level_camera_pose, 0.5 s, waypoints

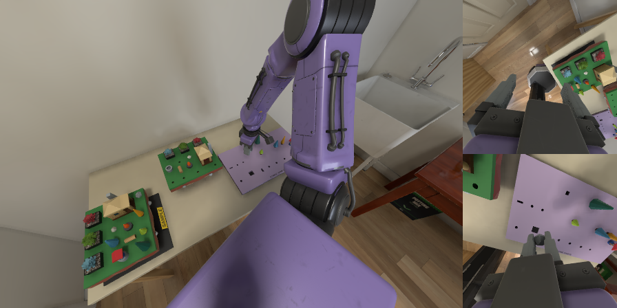R 79 563 447, 1 100 1, 51 -1 86, 21. L -523 377 -106, 0 100 0, 26 0 97, 94. Base. Head -45 53. Camera 718, 0 80 60, 100 0 0
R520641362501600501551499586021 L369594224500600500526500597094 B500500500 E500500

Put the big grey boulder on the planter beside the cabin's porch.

R481635352500600500551500586000
